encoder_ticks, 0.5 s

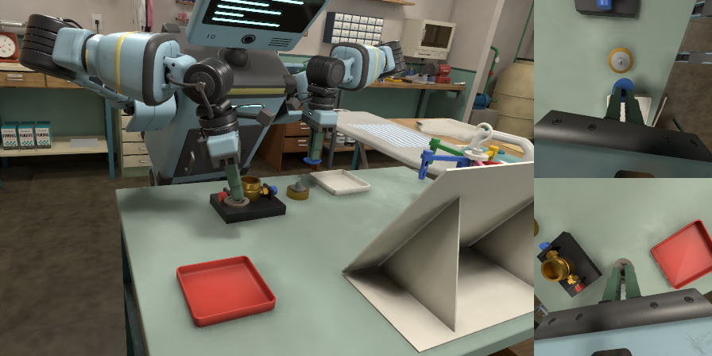R joints -24 135 62 98 117 -68 -15, 556 -212 115, 14 26 -96, 87 -50 -1, 9. L joints 152 29 -102 114 -65 84 155, 419 91 113, -1 1 -100, -96 27 1, 9. Torso joints 329. Base. Camera 1120 -550 411, -75 54 -37, 55 83 10
1778,3582,2756,3169,3383,1272,1883,9,3776,2374,891,3346,1311,3000,3815,9,329,0,0,2048

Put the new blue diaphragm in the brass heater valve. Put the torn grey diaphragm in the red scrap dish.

1667,3620,2774,2855,3427,1228,1625,8,3772,2150,931,3142,1348,3014,3785,8,329,0,0,2048
